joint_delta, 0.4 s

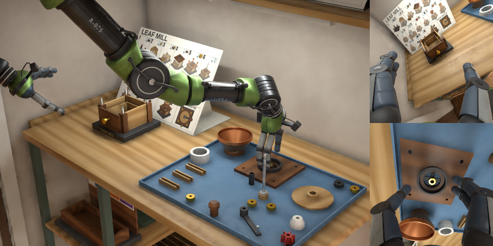R joints 25 30 48 32 -50 125, 645 -438 56, 0 0 -100, -97 -25 0, 82, tips 0 -51 146, 12 49 147, -12 48 147. L joints -12 -53 135 37 -50 24, 307 134 211, 88 -10 -46, -37 -76 -54, 126, tips 0 75 145, 12 -74 147, -12 -74 147. Torso joints 810. Base. Camera -570 -1291 880, 64 63 -44, 69 -72 -3

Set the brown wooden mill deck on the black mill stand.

R498500500499501502501t500500500i500500500m500500500 Li500500500m500500500 B500500500
